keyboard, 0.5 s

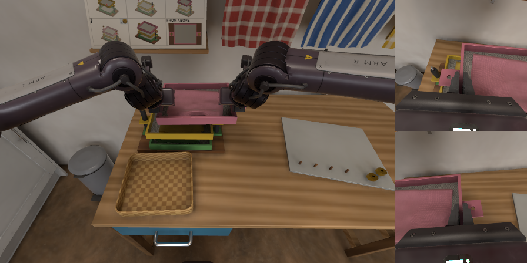R 119 366 490, -1 67 74, 100 0 1, 8. L -125 367 488, -1 67 75, 100 0 1, 8. Base. Head 0 47. Camera 594, 0 73 68, 100 0 0

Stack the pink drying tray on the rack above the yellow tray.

R> x8 L> x8 B -9 60 0.0
